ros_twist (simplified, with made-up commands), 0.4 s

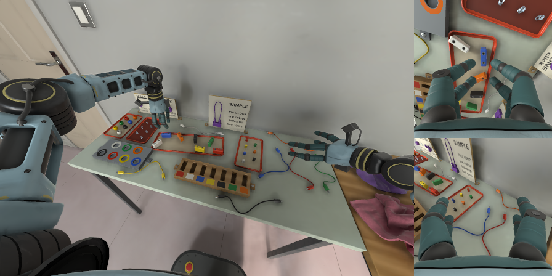R 533 -250 153, 70 54 -47, 61 -79 0, 112, tips 19 -66 131, 19 66 131, -19 66 131, -19 -66 131. L 583 334 97, 0 0 -100, 97 23 0, 25, tips 19 21 131, 19 -20 131, -19 -20 131, -19 20 131. Base. Camera 131 18 515, 69 16 -71, 22 -97 0

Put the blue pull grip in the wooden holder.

right_twist: {linear: {x: 0.000, y: 0.000, z: 0.000}, angular: {x: 0.00, y: 0.00, z: 0.00}}
right_gripper: {position: 0.112}
right_thumb: {thumb_x: 0.000, thumb_y: 0.000, thumb_z: 0.000}
right_index: {index_x: 0.000, index_y: 0.000, index_z: 0.000}
right_middle: {middle_x: 0.000, middle_y: 0.000, middle_z: 0.000}
right_ring: {ring_x: 0.000, ring_y: 0.000, ring_z: 0.000}
left_twist: {linear: {x: 0.002, y: 0.000, z: -0.035}, angular: {x: 0.00, y: 0.00, z: 0.00}}
left_gripper: {position: 0.025}
left_thumb: {thumb_x: 0.000, thumb_y: 0.000, thumb_z: 0.000}
left_index: {index_x: 0.000, index_y: 0.000, index_z: 0.000}
left_middle: {middle_x: 0.000, middle_y: 0.000, middle_z: 0.000}
left_ring: {ring_x: 0.000, ring_y: 0.000, ring_z: 0.000}
cmd_vel: {linear: {x: 0.001, y: 0.000}, angular: {z: 0.000}}
